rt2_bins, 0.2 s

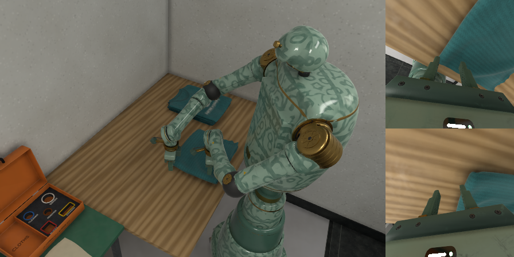R 450 -137 97, -3 -5 -100, -15 -99 5, 46. L 270 -108 98, -2 -8 -100, -14 -99 8, 46. Base. Camera 483 854 1203, -9 -74 -66, -100 7 6

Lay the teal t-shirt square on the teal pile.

0 122 116 122 120 128 106 148 126 131 121 121 129 106 148 128 128 128
